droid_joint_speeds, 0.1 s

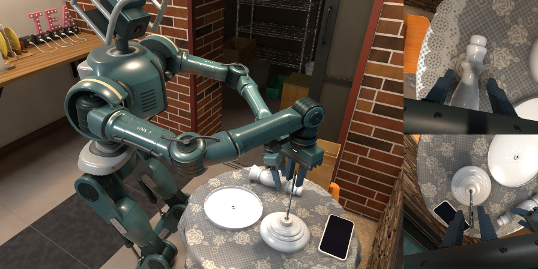R joints 84 20 -68 58 -106 104 164, 597 -166 975, -1 -1 -100, -78 63 0, 24. L joints 76 17 -95 76 -115 66 50, 568 37 803, 30 -8 -95, -25 -97 0, 58. Torso joints 363. Base. Camera 543 -892 1562, -23 81 -54, 96 27 -1

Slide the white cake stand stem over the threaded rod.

[0.05, 0.02, -0.13, 0.01, 0.10, -0.08, -1.96, 0.79, -0.10, -0.10, -0.03, -0.23, -0.03, -0.12, -0.08, 0.47, 0.000, 0.000, 0.000, 0.00]
